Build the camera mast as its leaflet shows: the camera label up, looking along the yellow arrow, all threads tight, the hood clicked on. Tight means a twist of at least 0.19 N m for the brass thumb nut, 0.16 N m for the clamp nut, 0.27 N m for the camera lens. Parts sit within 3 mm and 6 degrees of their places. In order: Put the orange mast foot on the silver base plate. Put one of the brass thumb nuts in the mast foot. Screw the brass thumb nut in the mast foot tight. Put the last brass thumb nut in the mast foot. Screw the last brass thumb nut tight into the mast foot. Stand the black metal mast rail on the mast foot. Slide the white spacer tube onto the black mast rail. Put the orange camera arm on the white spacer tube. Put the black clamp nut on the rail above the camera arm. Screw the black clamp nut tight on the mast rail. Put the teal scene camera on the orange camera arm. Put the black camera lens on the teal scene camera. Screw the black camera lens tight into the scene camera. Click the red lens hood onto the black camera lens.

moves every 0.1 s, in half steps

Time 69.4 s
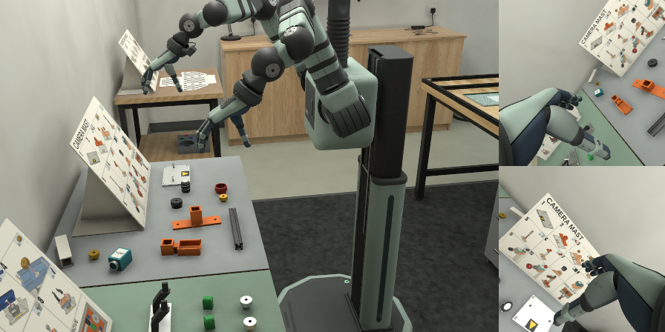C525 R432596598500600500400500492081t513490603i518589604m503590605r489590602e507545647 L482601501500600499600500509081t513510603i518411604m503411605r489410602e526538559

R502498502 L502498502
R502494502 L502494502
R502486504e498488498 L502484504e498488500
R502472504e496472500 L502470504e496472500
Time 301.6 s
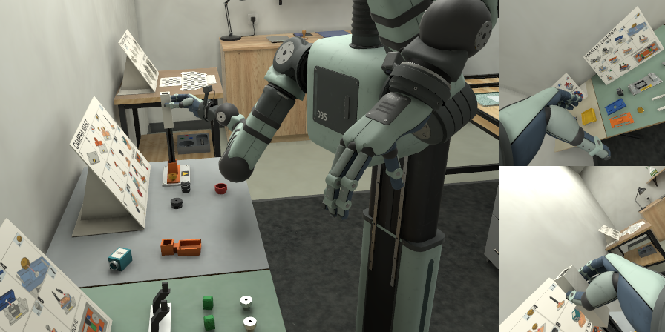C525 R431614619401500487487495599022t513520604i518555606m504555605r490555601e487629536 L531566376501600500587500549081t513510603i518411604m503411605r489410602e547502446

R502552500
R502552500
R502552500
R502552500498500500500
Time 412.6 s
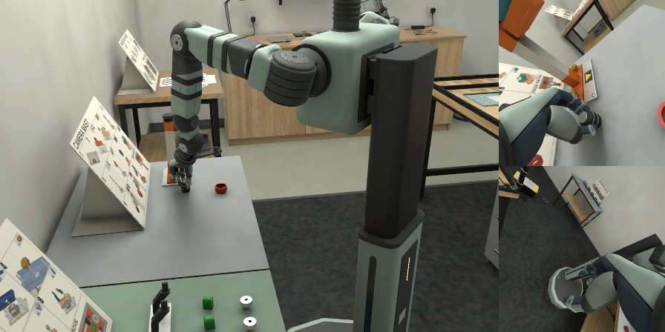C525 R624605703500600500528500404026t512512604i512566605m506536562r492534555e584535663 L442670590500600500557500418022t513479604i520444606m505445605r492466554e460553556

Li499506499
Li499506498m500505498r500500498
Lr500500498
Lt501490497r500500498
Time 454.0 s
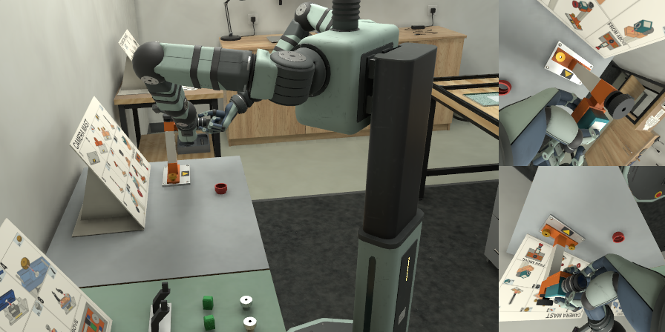C525 R457631622401495489500590457017t513519605i513559605m505538552r491536547e544556659 L444632619496501600504400501033t512486604i520441606m505440605r492463547e445559519

R504500502600506510500t500496500e443444444
R502500500598506511500m500499504r500499504
R502500500598506511500i499501500m500498506r500498505 Lt504465488
R502500502596508509500t500501500m500499507r500498507
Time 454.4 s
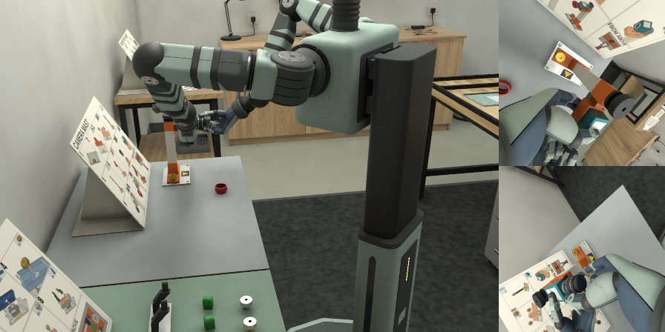C525 R457631622401496488492595529021t512515605i513562605m505537557r492534550e532547646 L443632619496501600504400501033t512486604i520441606m505440605r492463547e445559519

R502498502596508511500m500500506
R502496498590506512500m500500504r500500504
R502496496555504508500
R502498500519502504500
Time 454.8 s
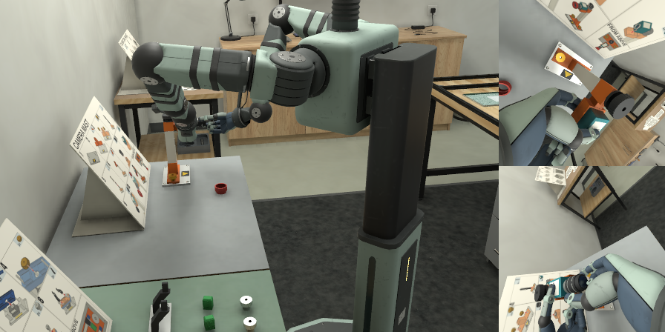C525 R457630622401496488488567573020t513516605i512562605m505536561r492534555e523555638 L443632619496500600504400501033t512486604i520441606m505441605r492463547e445559519

R504500502502502502500m500500501
hold
hold
hold
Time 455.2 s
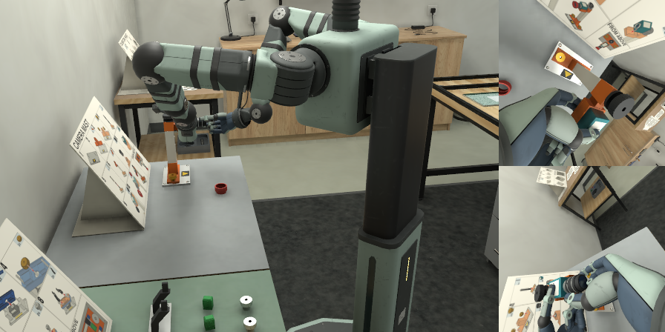C525 R457630622401495489488567574020t513517605i512562605m505536562r492534555e523556639 L443632619496501600504400501033t512486604i520441606m505440605r492463547e445559519

hold
Lm500517494
Rt500502500i500499500
R502500502t500505500i500495500
R502500504498500502500t500506500 Lm499517493
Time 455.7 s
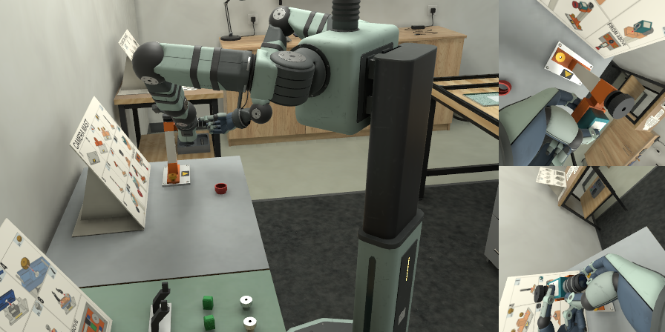C525 R457631622401495489489567573018t513518605i513561605m505536562r492534555e523556639 L443632619496501600504400501033t512486604i520441606m505440606r492463547e445559519

R504500502t500506500i500495500
Rt500501500i500494500
Rt501505499i501495499
Rt501511497i502490497m500500498r500500498
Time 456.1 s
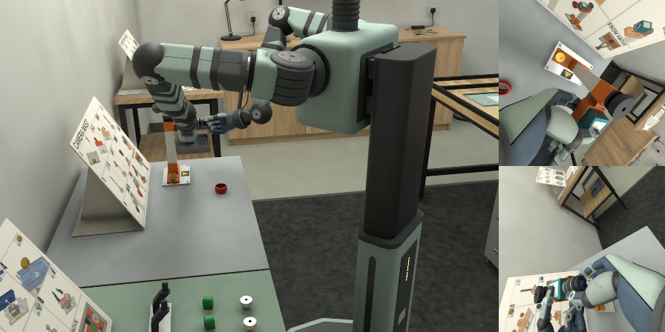C525 R457631622401494489488567573014t513520605i512557606m505536562r492534555e523556638 L443632619496501600504400501033t512486604i520441606m505440605r492463547e445559519

R502500500471500497500t501517495i502486495m500500497
R502500500433498492500r500500497
R504500500410496488500m500500497
R504498498404494489500m500500497r500500498
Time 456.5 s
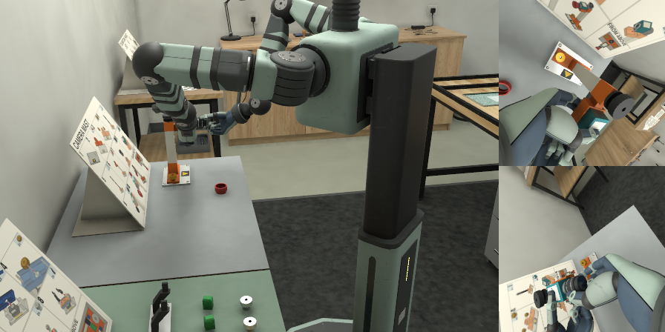C525 R457631622401495490491591540013t512521605i513556605m506536559r492534553e526546638 L443632618496501600504400501033t512486604i520441606m504440605r492463547e445559519

R504498500402492489500t503516496r500500498
R502498502402492489500
R502498500402494489500i502487497m500500497r500500498
R504496498402494489500
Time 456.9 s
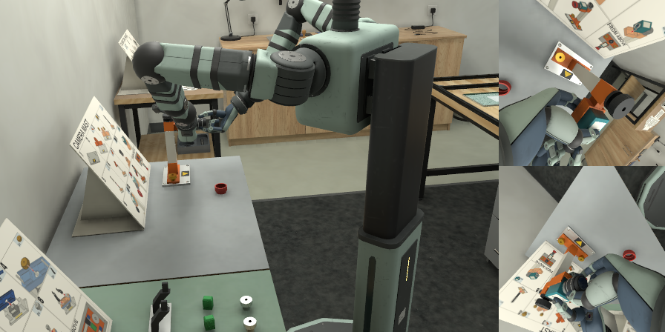C525 R456631622401495490499595468013t512521605i513556605m506536556r492534551e539550653 L443632619496501600504400501033t512486604i520441606m504440605r492463547e445559519

R504496498402494491500t502516496r500501498
R502498498404494491500
R502498500404494491500i502486496m500501498r500501498
R502498500404494491500
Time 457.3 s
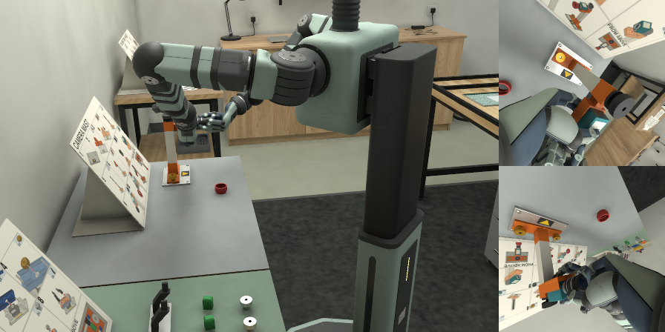C525 R457631622401496490507549413013t513522605i513557605m506537554r492535549e548568662 L443632619496501600504400501033t512486604i520441606m504441605r492463547e445559519

R502498500433494494500
R504498500471496497500
R502498496518502502500r500501499 L502498498
hold
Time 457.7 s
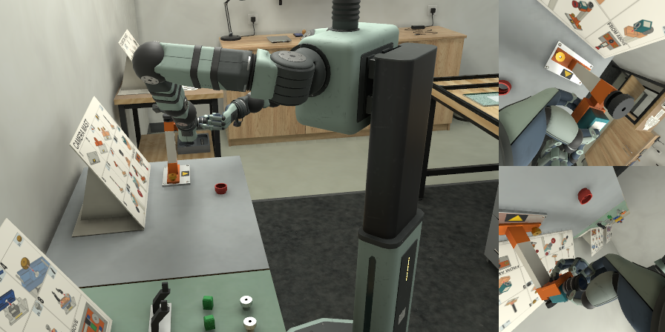C525 R457631622401496489509527404013t513522605i513557605m506537553r492535547e550576662 L444632619496501600504400501033t512486604i520441606m504440605r492463547e445559519

hold
hold
hold
Rt500514496i501487496 L502498500
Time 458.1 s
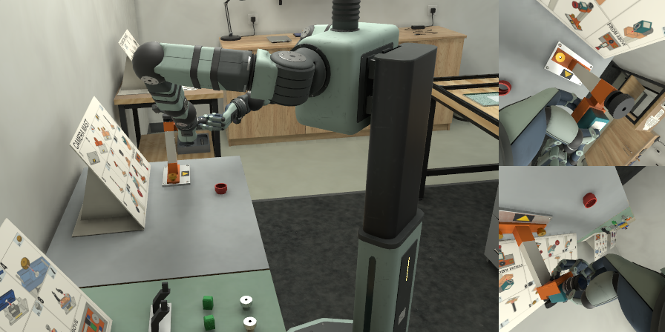C525 R457631622401496490509530405013t514522605i513557605m506537553r492536547e550575662 L443632619496501600504400501033t512486604i520441606m504440605r492463547e445559519

R502498498t500506499i501494499
Rt500499500i501500500
Ri500501500
Ri500501500
Rt500499500i500501500
Rt500498500i500502500
Rt500494500i500506500m500500502r500499501
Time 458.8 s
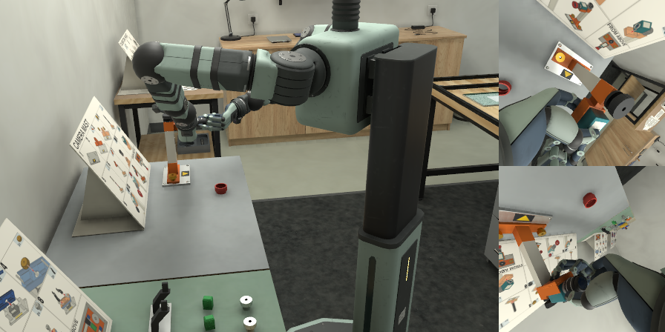C525 R457631622401496490509530405017t514519605i513560606m506537553r492536547e550575662 L443632619496501600504400501033t512486604i520441606m504440605r492463547e445559519

Rt499495500i500505500m500499505r500499504
Rr500498505
Rm500500505r500498506
Rm500500505r500499505
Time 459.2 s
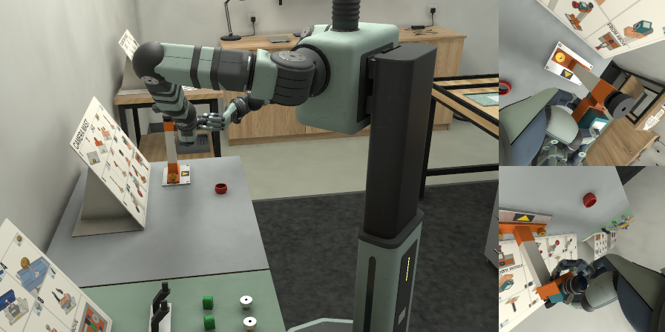C525 R457631622401496490509530405024t513514605i513564606m506537558r492534552e550575662 L443632619496501600504400501033t512486604i520441606m504440605r492463547e445559519

hold
Rm500500503
Rr500500501
Rt500501500
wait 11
R504498498508500503500t500501500i500498500
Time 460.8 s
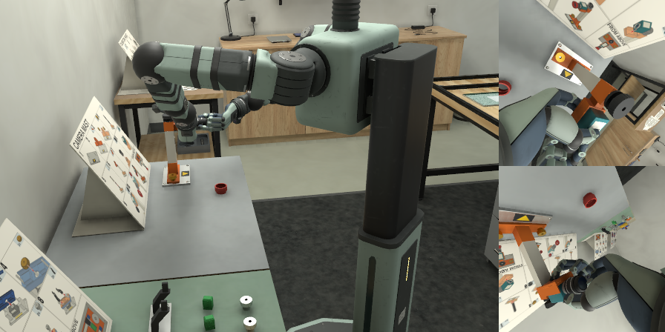C525 R457631622401496490509530405023t513515605i513564606m506537562r492534555e550575662 L443632619496501600504400501033t512486604i520441606m504440605r492463547e445559519

R504498498523500505500
R502498498555502508500
R502500498588504510500
R502500498604506510500
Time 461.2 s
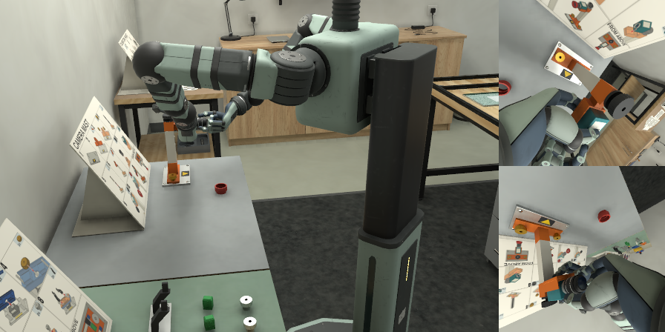C525 R457631622401494489505565424021t513516605i513562606m506537562r492534555e546563661 L443632619496501600504400501033t512486604i520441606m504440605r492463547e445559519

R504500498606506510500
R504500500608506511500
R502500502608506511500
R502500502606508512500e428466418
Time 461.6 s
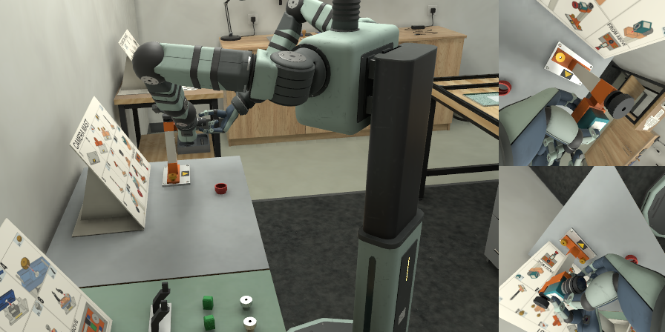C525 R457631622401495488496600495021t513516605i513562606m506537562r492534555e535547649 L443632619496501600504400501033t512486604i520441606m504440605r492463547e445559519

R502500502606508512500
R500498498604506512500e446534448
R500494496596506513500e471576491
R502496500559504509500
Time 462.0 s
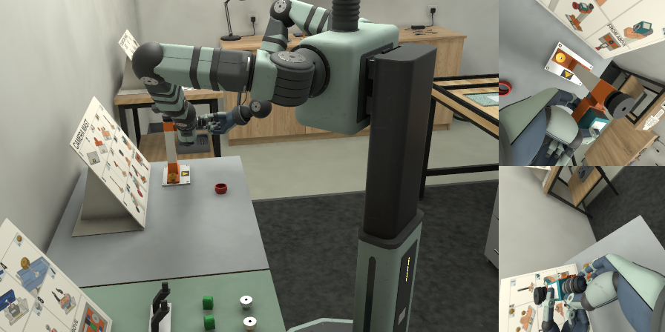C525 R457630622401495488488573567021t513516605i513562606m506537562r492534555e524552638 L443632618496500600504400501033t512486604i520441606m504440605r492463547e445559519

R504500504521504504500
hold
hold
R502498498
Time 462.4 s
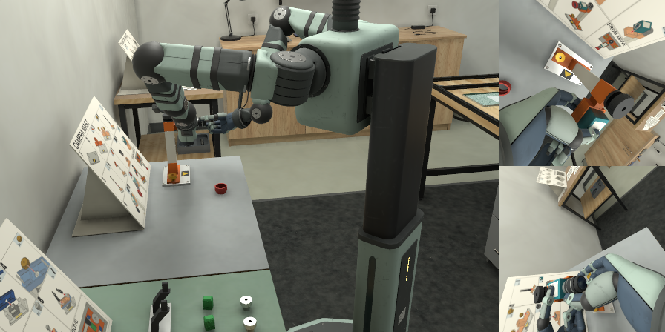C525 R457631622401495489488567574021t513516605i513562606m506537562r492534555e524556639 L443632619496501600504400501033t512486604i520441606m504440605r492463547e445559519

hold
hold
Rt500501500i500499500
Rt500505500i500495500
Rt500506500i500494500
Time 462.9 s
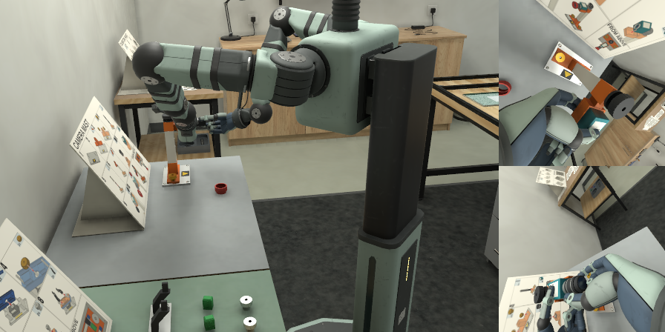C525 R457631622401495489488567573020t513517605i513561606m506537562r492534555e524557639 L443632619496501600504400501033t512486604i520441606m504440605r492463547e445559519

Rt500506500i500494500
Rt499506500i500494500 Lm500517494
Rt500504499i501495499
Rt500510497i501490497m500500498r500500498
Rt501515495i502485495m500500497
Rr500500497
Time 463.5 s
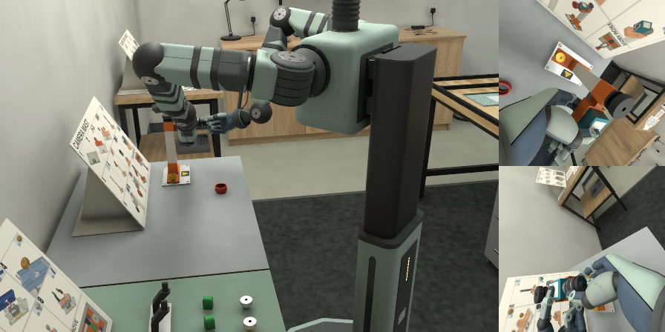C525 R457631622401495489488567573013t513521604i513557605m506537560r492534554e524557640 L443632619496501600504400501033t512486604i520441606m505440606r492463547e445559519

R502500498473498497500t501516496i502485496m500500497
R502502498431498494500t501515496m500500497r500500498
R504500498404496489500r500500498e537444526
R502498498398494488500m500500497r500500498
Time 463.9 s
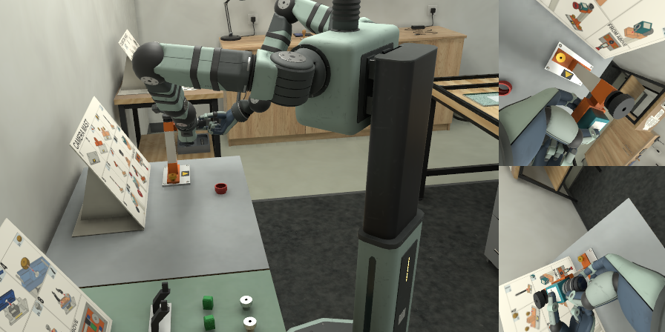C525 R457631622401495490492595530013t513521605i513556605m506537557r492534551e528547641 L443632618496501600504400501033t512486604i520441606m505440606r492463547e445559519

R502498498398492490500
R502498500398492490500m500500498r500500498
R502496498400494490500m500500498r500501498
R502496496400494490500
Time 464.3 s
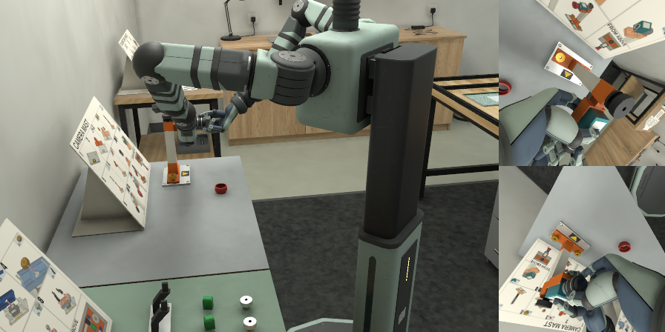C525 R457631622401496491500589455013t513521605i513556605m506537554r492534549e541553656 L443632619496501600504400501033t512486604i520441606m505441606r492463547e445559519

R502496496398492490500
R502496498400492490500t502517496m500501499r500501499
R502498500400494490500
R502498498400494492500
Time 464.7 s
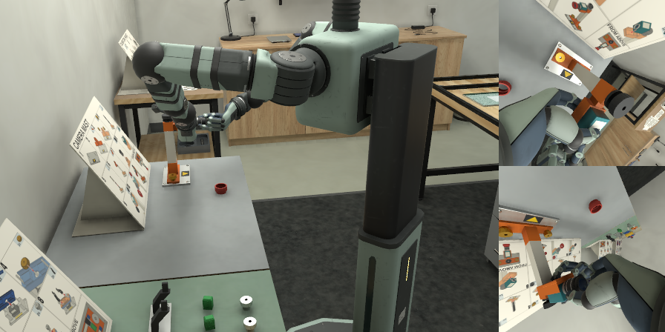C525 R456631622401496490508533406013t513521605i513556605m506538553r492535548e550572663 L443632619496501600504400501033t513486604i520441606m505441606r492463547e445559519

R504498498427494495500 Lt502465488
R504498498468498498500e511550495
hold
R502498496500500500500
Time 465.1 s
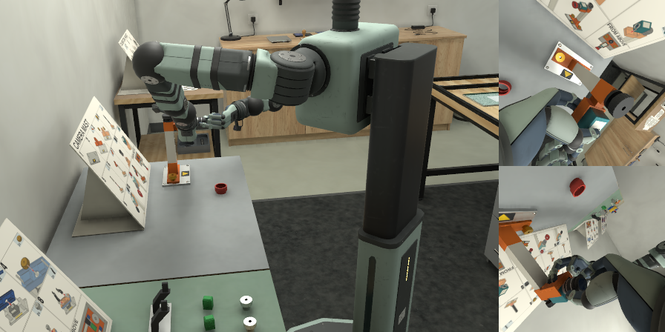C525 R457631622401495490510509401014t513521605i513556606m506538553r492535548e553585662 L443632619496501600504400501033t513486604i520441606m505441606r492463547e445558519

hold
hold
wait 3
R500498498508498501500t501511497i502490497r500501499
R500498498523498503500t500503499i500497499r500500499
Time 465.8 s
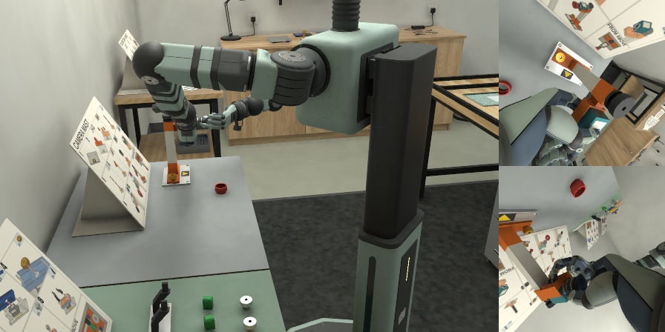C525 R457631622401496489510512401014t513521605i513556606m506538553r492536548e553584662 L443632619496501600504400501033t513486604i520441606m505441606r492463547e445559519

R500498496551502506500t500499500i500501500r500499500
R502498496582504509500r500499501
R502498498596504511500t499500500i500501500r500500501 Li498519494
R502500500600506510500t499500500i500501500 Lm499517493
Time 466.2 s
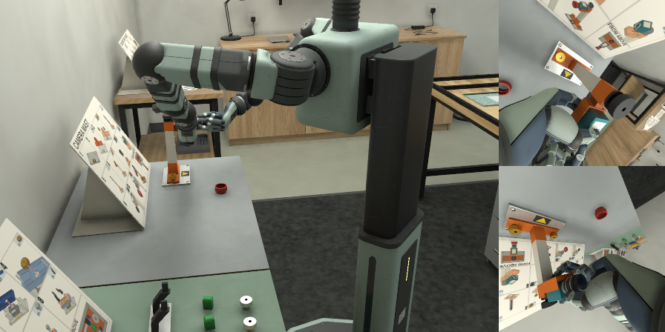C525 R456631622401495488506561421016t514519605i512557606m506538553r492535548e549566662 L444632619496501600504400501033t512486604i520441606m505440606r492463547e445559519

R502500500600506510500t499497500i500504500
R504500500598506511500t499495500i500505500m500499503r500499502
R504500502598506511500t499496500m500499506r500499504 Lm500517493
R502500502596506511500t500499500m500498506r500499505
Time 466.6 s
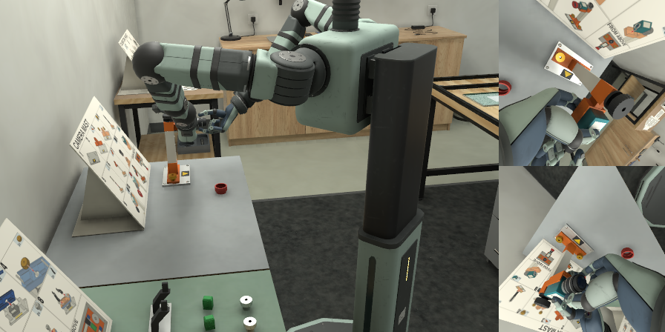C525 R457631622401495488497599483022t513515605i512562605m506537555r492535550e540551654 L443632619496501600504400501033t512486604i520441606m504440606r492463547e445559519

R502498500598506511500m499500506r500499505
R502500500598508511500
R500500500596508511500m500501503r500500502
R500496498588506512500m500500502r500500501
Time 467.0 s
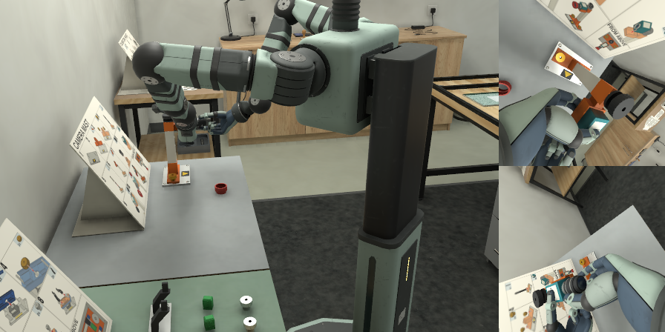C525 R457631622401496489491583554022t513516605i512563606m505537561r492534554e526550640 L443632618496501600504400501033t512486604i520441606m504440606r492463547e445559519

R502496498555504508500r500500501
hold
R504500502502502502500
hold
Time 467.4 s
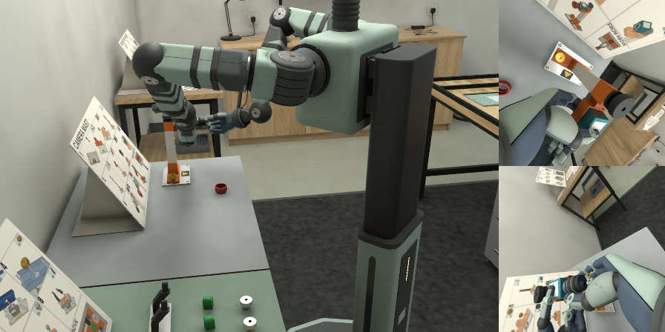C525 R457630622401496489489567574022t513516605i512563606m505536562r492534555e524557640 L443632619496501600504400501033t512486604i520441606m504440606r492463547e445559519

hold
hold
hold
hold
Rt500502500i500499500
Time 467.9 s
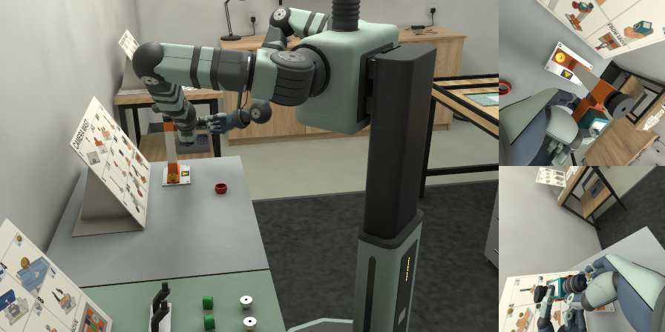C525 R457631622401495489489567573022t513516605i512563606m505536562r492534555e524557640 L443632619496501600504400501033t512486604i520441606m504440606r492463547e445559519

R502498500t500505500i500495500
Rt500506500i500494500
Rt500506500i500494500
Rt500506500i500494500
Rt499502499i500497499
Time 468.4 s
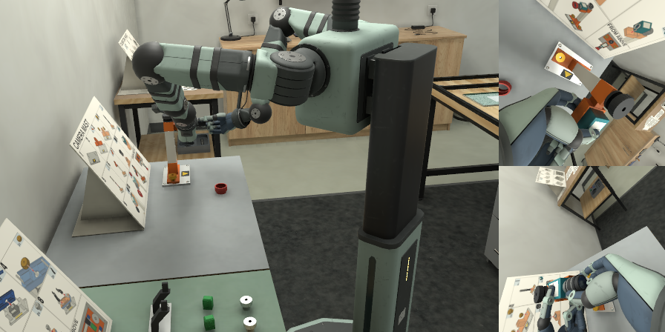C525 R457631622401495489489567573014t513521605i512559606m505536562r492534555e524557640 L443632619496501600504400501033t512486604i520441606m504440606r492463547e445559519

Rt500507498i501492498m500500499r500500499
Rt501512496i502487496m500500497r500500497 Lt504465488
R504498500498500500500t501515496i502484496
R504500500468500498500i502485496m500500497
R504502502427498493500i502485496m500500497r500500498
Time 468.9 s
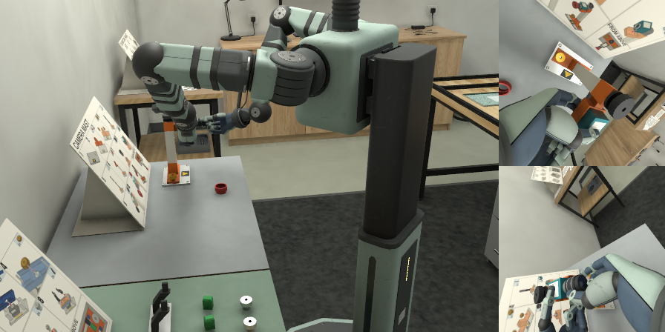C525 R456631622401495490489574566012t513522604i513557605m505536559r492534553e524554639 L443632619496501600504400501033t512486604i520441606m504440606r492463547e445559519

R504502500404496489500r500500498
R504500498400494490500t502515496m500500497r500500498
R502498500398492490500
R502498500398492490500i502487496m500500497r500500498
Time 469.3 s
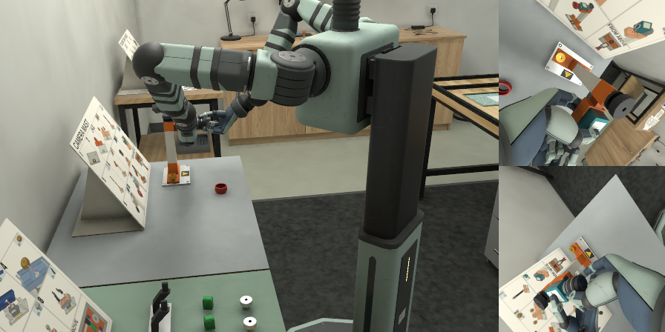C525 R456631622401495491495600499013t512521605i513556605m505537556r492534550e535548649 L443632618496501600504400501033t512486604i520441606m504440606r492463547e445559519

R504498500418494491500
R504498500447496494500
R502498498463496496500t502516495m500501498r500501498
R502498498468498498500
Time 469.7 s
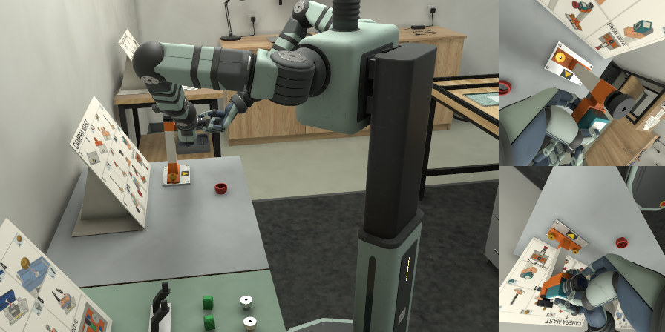C525 R456631622401496489501589454013t513521605i513556605m505537554r492534549e543554657 L443632619496501600504400501033t512486604i520441606m504441606r492463547e445559519

R502498500465498496500
R504498500465498496500
R502500500447498494500t502515496r500501499
R502500498418496491500
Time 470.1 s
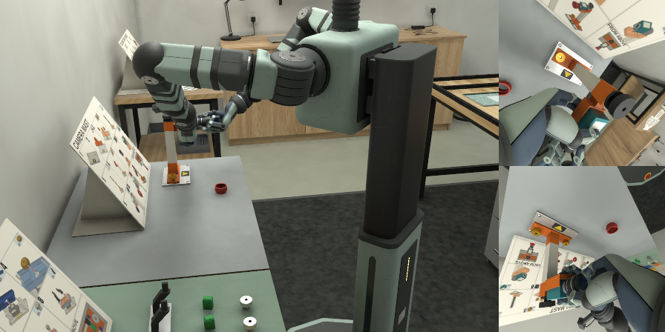C525 R456631622401496490505570429013t513522604i513557605m505538553r492535547e547562661 L443632618496501600504400501033t512486604i520441606m504441606r492463547e445559519

R502498498404494491500
R502498500402494491500
R504498500429496492500e524598495
R504498500470498498500
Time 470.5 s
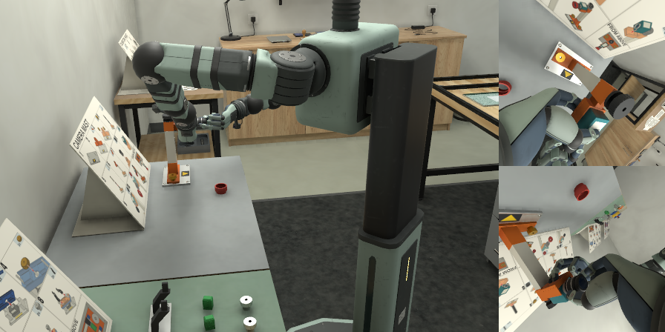C525 R456631622401496489511512401013t512522604i513556605m505538553r492536547e553583662 L443632619496501600504400501033t512486604i520441606m504441606r492463547e445559519

R502498498
hold
hold
hold
hold
